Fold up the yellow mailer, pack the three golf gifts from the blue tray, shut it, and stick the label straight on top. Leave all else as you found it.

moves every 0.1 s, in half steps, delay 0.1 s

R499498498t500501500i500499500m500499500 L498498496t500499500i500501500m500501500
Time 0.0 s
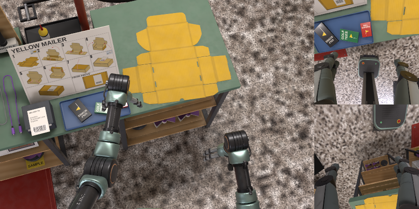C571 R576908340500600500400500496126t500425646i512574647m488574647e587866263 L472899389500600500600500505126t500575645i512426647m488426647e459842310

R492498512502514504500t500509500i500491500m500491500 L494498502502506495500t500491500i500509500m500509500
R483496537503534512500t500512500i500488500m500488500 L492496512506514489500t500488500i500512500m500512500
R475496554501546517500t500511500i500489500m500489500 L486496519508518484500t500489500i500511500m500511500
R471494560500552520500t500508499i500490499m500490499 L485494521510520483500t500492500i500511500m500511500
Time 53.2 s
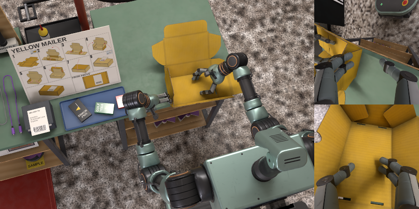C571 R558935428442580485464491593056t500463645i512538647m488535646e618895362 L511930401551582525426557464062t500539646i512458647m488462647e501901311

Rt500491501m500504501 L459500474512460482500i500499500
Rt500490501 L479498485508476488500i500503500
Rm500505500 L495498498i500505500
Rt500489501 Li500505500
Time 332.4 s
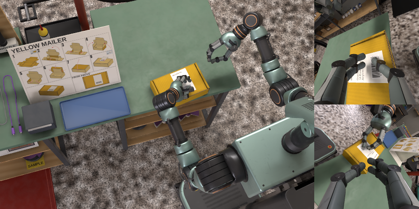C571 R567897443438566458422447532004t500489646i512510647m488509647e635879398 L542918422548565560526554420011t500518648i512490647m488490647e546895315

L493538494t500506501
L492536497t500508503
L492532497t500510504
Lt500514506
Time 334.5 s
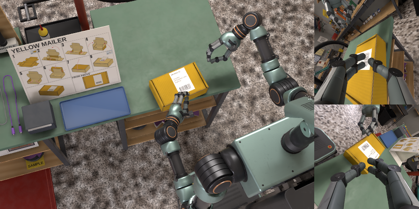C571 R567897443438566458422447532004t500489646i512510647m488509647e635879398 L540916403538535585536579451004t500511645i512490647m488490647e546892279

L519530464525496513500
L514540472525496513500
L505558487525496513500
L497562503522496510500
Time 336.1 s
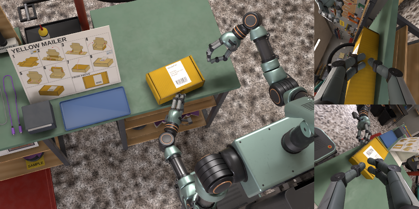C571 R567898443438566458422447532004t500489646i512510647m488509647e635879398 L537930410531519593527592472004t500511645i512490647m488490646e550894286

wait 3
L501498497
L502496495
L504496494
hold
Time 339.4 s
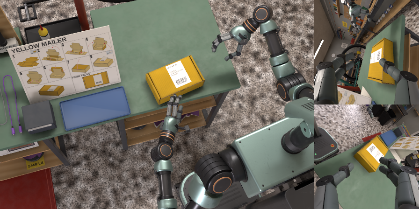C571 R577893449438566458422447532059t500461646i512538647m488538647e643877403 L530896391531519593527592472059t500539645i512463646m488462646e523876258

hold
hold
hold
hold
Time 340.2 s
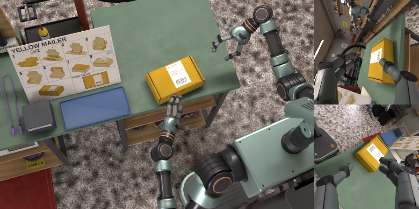C571 R577893449438566458422447532059t500461646i512538647m488538647e643877403 L530896391531519593527592472059t500539645i512463646m488462646e523876258

done
